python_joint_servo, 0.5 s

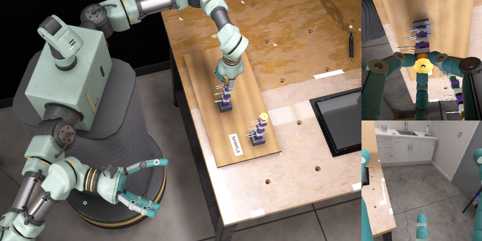R joints 31 96 18 141 -138 75 -31, 419 -372 562, 100 3 -7, 0 -94 -35, 142, tips 0 -82 147, 71 41 147, -71 41 147. L joints 94 35 -83 94 137 -124 -29, 521 180 227, -1 0 -100, 67 74 0, 20, tips 0 19 146, 12 -10 146, -17 -9 146. Torso joints 427. Camera 583 -677 1749, -12 40 -91, 97 23 -2
right.servo_j([0.547, 1.671, 0.320, 2.455, -2.404, 1.308, -0.538])
right.gripper.move(0.142)
right.move_thumb(0.000, -0.082, 0.147)
right.move_index(0.071, 0.041, 0.147)
right.move_middle(-0.071, 0.041, 0.147)
left.servo_j([1.643, 0.612, -1.443, 1.643, 2.397, -2.158, -0.515])
left.gripper.move(0.020)
left.move_thumb(0.000, 0.019, 0.146)
left.move_index(0.012, -0.010, 0.146)
left.move_middle(-0.017, -0.009, 0.146)
torso.move(0.427)

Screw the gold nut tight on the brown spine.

right.servo_j([0.552, 1.657, 0.319, 2.461, -2.414, 1.322, -0.547])
left.servo_j([1.556, 0.599, -1.317, 1.649, 2.417, -2.294, -1.030])
left.gripper.move(0.005)
left.move_thumb(0.000, 0.002, 0.137)
left.move_index(-0.004, 0.010, 0.132)
left.move_middle(0.006, 0.000, 0.133)
torso.move(0.430)
